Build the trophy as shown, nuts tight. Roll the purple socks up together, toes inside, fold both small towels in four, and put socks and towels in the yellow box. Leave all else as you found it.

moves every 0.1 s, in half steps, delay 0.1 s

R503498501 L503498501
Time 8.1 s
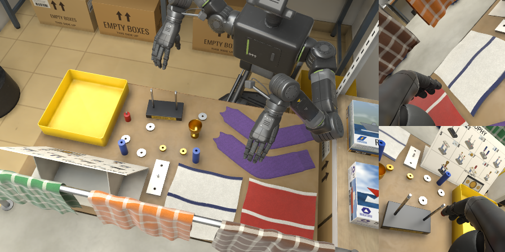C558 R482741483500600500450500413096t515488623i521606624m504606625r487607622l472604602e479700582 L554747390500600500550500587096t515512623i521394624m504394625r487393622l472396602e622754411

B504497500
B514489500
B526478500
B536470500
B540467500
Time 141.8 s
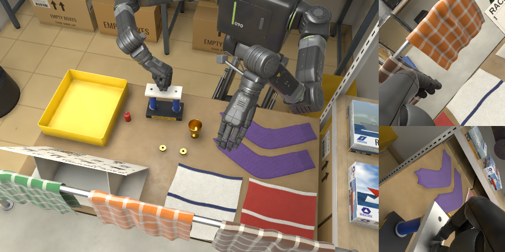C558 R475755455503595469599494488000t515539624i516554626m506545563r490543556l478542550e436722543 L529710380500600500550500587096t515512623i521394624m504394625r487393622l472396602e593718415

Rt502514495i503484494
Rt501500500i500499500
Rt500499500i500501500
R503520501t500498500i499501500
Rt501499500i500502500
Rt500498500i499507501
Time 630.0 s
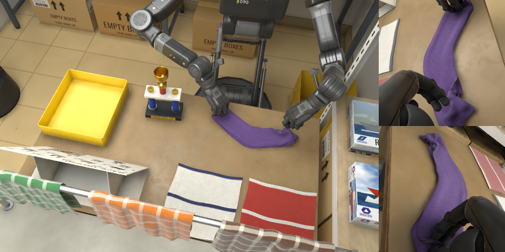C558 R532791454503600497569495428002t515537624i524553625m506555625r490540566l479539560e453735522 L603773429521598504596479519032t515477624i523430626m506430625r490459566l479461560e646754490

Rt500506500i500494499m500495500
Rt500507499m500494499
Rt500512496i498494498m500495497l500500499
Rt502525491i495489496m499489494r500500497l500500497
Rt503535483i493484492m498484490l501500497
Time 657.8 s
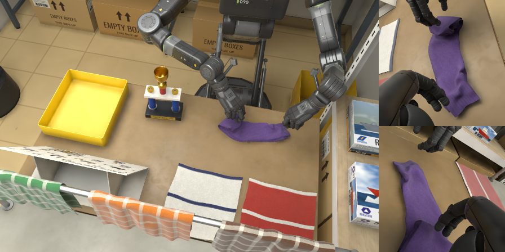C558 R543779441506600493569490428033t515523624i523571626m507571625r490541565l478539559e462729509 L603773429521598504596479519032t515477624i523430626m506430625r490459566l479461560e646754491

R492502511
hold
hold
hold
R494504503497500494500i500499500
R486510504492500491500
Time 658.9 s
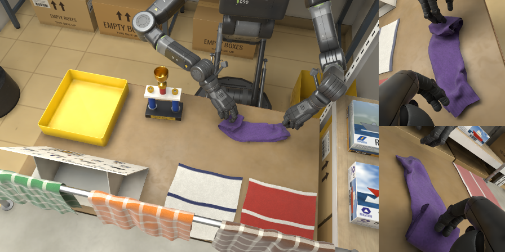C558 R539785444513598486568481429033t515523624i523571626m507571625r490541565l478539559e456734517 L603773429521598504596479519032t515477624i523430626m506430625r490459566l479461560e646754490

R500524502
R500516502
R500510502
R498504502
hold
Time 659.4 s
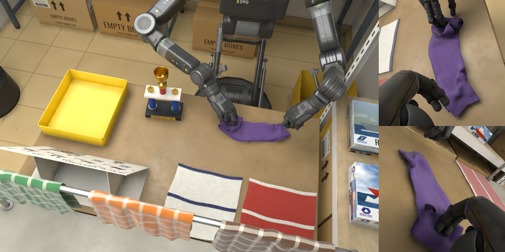C558 R539790443514598486568480429033t515523624i523571626m507571625r490541565l478539559e457736518 L603773429521598504596479519032t515477624i523430626m506430625r490459566l479461560e646754490

hold
Ri500501499
Rm499500500
R500502502t500505500i500495500m499496500
R502502500i500497500
R504502497i500496500m500496500
R504502497498500500500t500504500i500495500m500496500
Rt500504500i500496500m500496500
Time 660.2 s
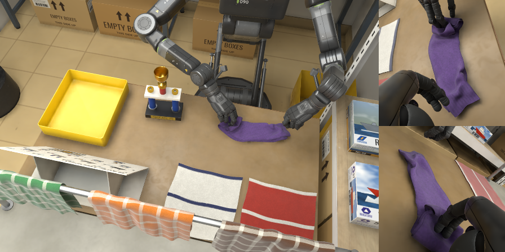C558 R539790443514598486568480429026t515527624i523568625m506568625r490541565l478539559e457736517 L603773429521598504596479519032t515477624i523430626m506430625r490459566l479461560e646754490

R502502500498500498500t500504500i500496500m500496500
R504502497498500498500t500504500i500495500m500496500
Rt500504500m500496500
R504502497t500504500i500495500m500496500
R504502497502500502500t500505500i500495500m500496501
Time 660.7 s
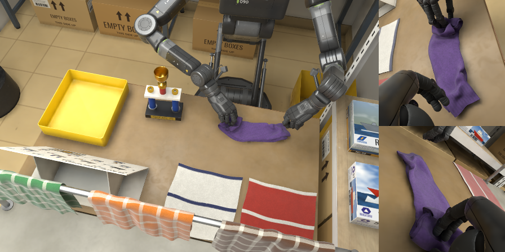C558 R540790442515597483567477430015t515532624i524562626m506562625r490541565l478539559e458737517 L603773429521598504596479519032t515477624i523430626m506430625r490459566l479461560e646754490

R504502499505500503500t500505500i500494500m500496501
Rt500506500i500494500m500495501
Rt500507499i500493499m500494499
Rt500508499i500492499m500493499
Rt500504499i499492499m500498499
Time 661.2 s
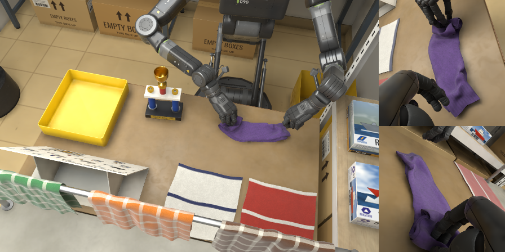C558 R541790441514598485568479429007t515535625i524556626m506558626r490541565l478539559e459737516 L603773429521598504596479519032t515477624i523430626m506430625r490459566l479461560e646754490

Rt501511497i498494498m500495498
Rt502525491i496488495m499488495r500500498l501500498
Rt504535484i495484492m498483492r500500497
Rt505537482i496484492m498484492l501500497
Rt505538482i498483492r500500497
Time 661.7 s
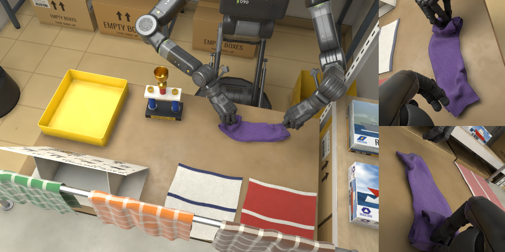C558 R541790441514598485568479429000t514537625i521551626m507553625r490541564l479539558e459737516 L603773429521598504596479519032t515477624i523430626m506430625r490459566l479461560e646754490

Rm496485492r500500497l501500498
Rt505539482l500500498
Rr500501497l500500498
R498504502502500502500l500500498
R496500503507500507500r500501497l500501498
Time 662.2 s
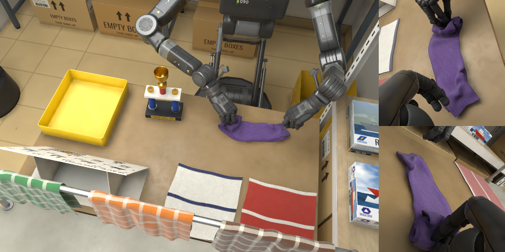C558 R541790442514598485568479429000t513538625i522553626m506553625r490541560l479539555e459737516 L603773429521598504596479519032t515477624i523430626m506430625r490459566l479461560e646754490

R495496507512500512500i497481491l500501498
R492494511517500516500r500501498
R485492519517500518500l500501499
R477494524514500514500i495483492r500501499l500501499
R472496529512500510500r500501499l500501499e486478504
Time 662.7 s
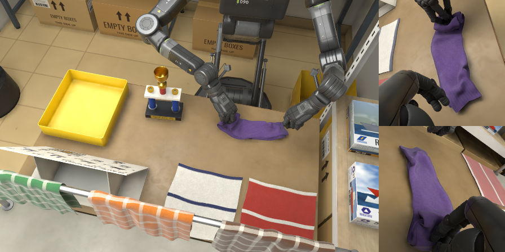C558 R539789444505600495569493428000t514539625i525551626m505552625r490542557l478541552e460733513 L603773428521598504596479519032t515477624i523430626m506430625r490459566l479461560e646754490

R470498529509500509500
R470496529508500509500
R474498526507500507500
R479498522507500505500
R486498514505500505500
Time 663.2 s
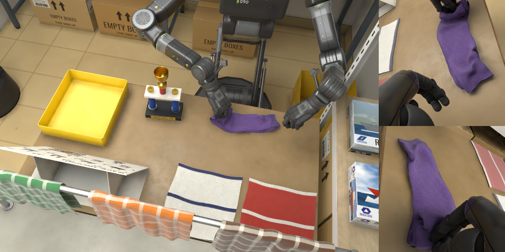C558 R532788451497600503569504428000t514539625i524551626m505552625r490543556l478542551e456729516 L603773429521598504596479519032t515477624i523430626m506430625r490459566l479461560e646754491

R493498509
R497498505
hold
hold
hold
R502492500505498503500
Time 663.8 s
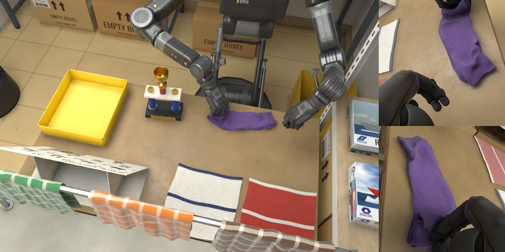C558 R529788452495600505569507428000t514539625i524551626m505552625r490543556l478542551e455728516 L603773429521598504596479519032t515477624i523430626m506430625r490459566l479461560e646754491

R506486499507496507500
R510476496510492513500
R514472496514488514500
R515470494515486518500
R517474493515486518500
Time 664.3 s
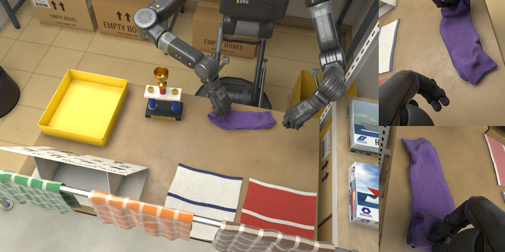C558 R531784452486598513572518433000t514540625i524551626m505552625r490543556l478542551e458725511 L603773429521598504596479519032t515477624i523430626m506430625r490459566l479461560e646754491

R519476493515484520500
R519480491515484520500
R521482491515484520500
R521484491513484520500
R523486492513482520500
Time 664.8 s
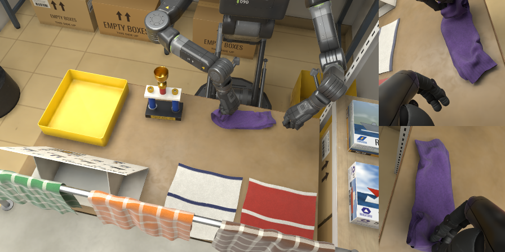C558 R535779449468592522575539447000t514540625i524551626m505552625r490543556l478542551e470720501 L603773429521598504596479519032t515477624i523430626m506430625r490459566l479461560e646754491

R523488492511482518500
R525490492509480519500
R527492492509480519500
R529494491509480519500
R529496491507480519500
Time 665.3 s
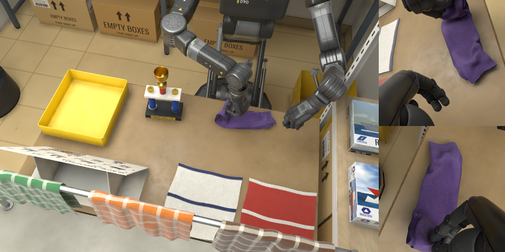C558 R540777447449583524575556464000t514540625i524551626m505552625r490543556l478542551e485716493 L603773429521598504596479519032t515477624i523430626m506430625r490459566l479461560e646754491

R529498493507478517500
R532502495505476515500
R532508497504476514500
R532512497502476514500
R532514497502476512500
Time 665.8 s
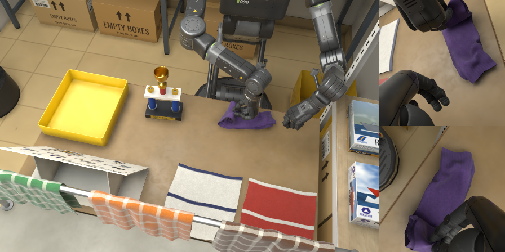C558 R548778445434574517571568482000t514540625i524551626m505551625r490543556l478542551e502715488 L604773429521598504596479519032t515477624i523430626m506430625r490459566l479461560e646754491

R530514497502478510500
R528516500501482506500
R527516502500486502500e535520503
R523516502500488500500
R516514501500490500500
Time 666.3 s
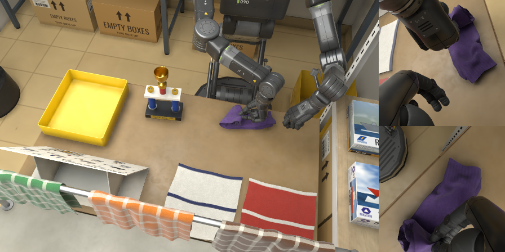C558 R555782443428569507569572494000t514540625i524551626m505551625r490543556l478542551e514718488 L604773429521598504596479519032t515477624i523430626m506430625r490459566l479461560e646754491

R512510500498492500500
R509508503
hold
R500500502
hold
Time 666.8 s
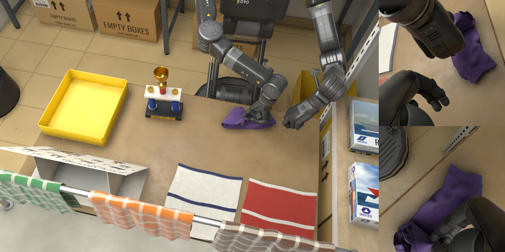C558 R558784443428569503569572496000t514540625i524551626m505551625r490543556l478542551e518720488 L603773429521598504596479519032t515477624i523430626m506430625r490459566l479461560e646754491

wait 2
R507498503501496496500
R513500504501494492500
R515502504500494488500
R513502504500496486500
R512500502500496486500
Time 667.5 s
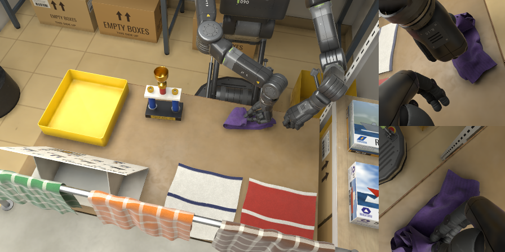C558 R561785443432573501573568499000t514540625i524551626m505551625r490543556l478542551e517721488 L604773429521598504596479519032t515477624i523430626m506430625r490459566l479461560e646754491

R513500504498496488500
hold
hold
hold
R500496502500498488500t504532484i496485493m500488493r500500501l500500501
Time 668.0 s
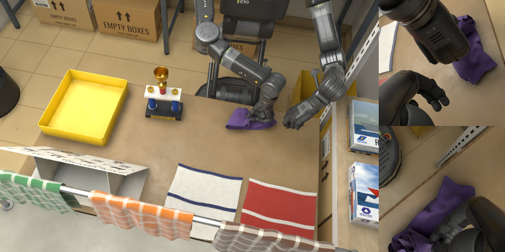C558 R563785443437577499577563500000t514540625i524551626m505551625r490543556l478542551e515722488 L603773429521598504596479519032t515477624i523430626m506430625r490459566l479461560e646754491

R500492502500498476500t502515493i499496497m501498497r500499504l501498502
R500490502501500467500t501496498i500508499m502510500r500498508l500499504
R502490502503500465500t501488500i500513501m502514502r500499506l501499505
R507492503503500465500t500486500i500513500m501514502l500499503
R509492503500500464500t500490501i500508500m500507501r500500502l500500502
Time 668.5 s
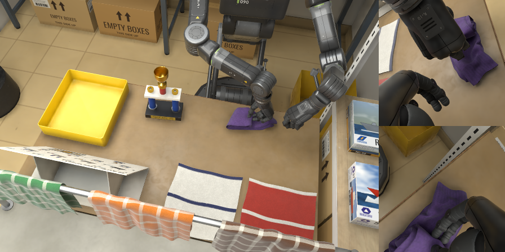C558 R565784443455590500590545501013t515534624i524562626m506562625r490541563l478540556e507724489 L603773429521598504596479519032t515477624i523430626m506430625r490459566l479461560e646754491

R511494502500500464500t500497500i500502499m500502500r500500502l500500502
R512494502501500465500i500499500m500499500e465522512
R514494502501500467500t500501500r500499501
R516494501499502470500r500499501l501500501
R514494502499502470500
